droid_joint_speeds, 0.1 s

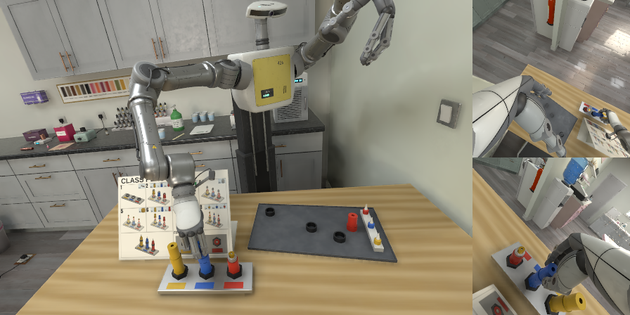R joints 65 87 -106 75 -86 14 -154, 595 -615 116, 0 0 -100, 96 -29 0, 21, tips 15 30 134, 26 68 136, 7 68 135, -11 44 70. L joints 111 2 -31 32 71 -101 80, 694 -204 586, -43 -54 -73, -79 -17 59, 104, tips 9 10 133, 25 -112 135, 6 -113 135, -11 -113 131. Torso joints 894. Base. Camera 1109 -708 593, -83 38 -40, 46 88 -12

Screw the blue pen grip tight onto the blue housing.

[0.14, -0.02, -0.13, 0.04, -0.37, 0.05, 0.53, 0.95, 0.000, 0.000, 0.000, 0.000, 0.000, 0.000, 0.000, 0.000, 0.000, 0.000, 0.000, 0.000, 0.00, 0.00, 0.00, 0.00, 0.00, 0.00, 0.00, 0.00, 0.000, 0.000, 0.000, 0.000, 0.000, 0.000, 0.000, 0.000, 0.000, 0.000, 0.000, 0.000, 0.000, 0.000, 0.000, 0.00]
